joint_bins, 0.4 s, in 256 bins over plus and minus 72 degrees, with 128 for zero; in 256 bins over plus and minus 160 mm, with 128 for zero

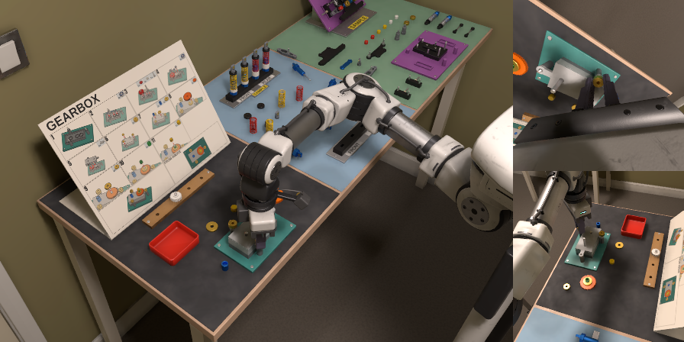R joints 3 98 -79 108 101 -98 -130, 525 366 61, 0 0 -100, -84 55 0, 17. Torso joints 513. Camera -7 815 952, 55 -45 -70, -64 -77 0

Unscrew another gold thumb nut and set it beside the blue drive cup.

128 126 129 128 127 126 104 75 129
